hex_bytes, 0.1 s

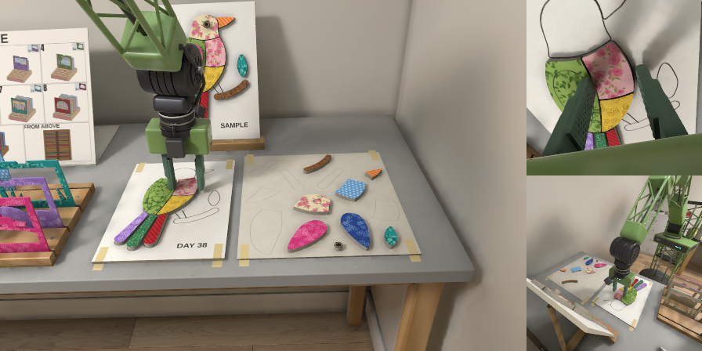R -173 488 696, -3 100 0, 100 3 -5, 47. Camera 503, -2 56 83, 100 4 0

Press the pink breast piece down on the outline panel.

80E7F17FF8008008018C4
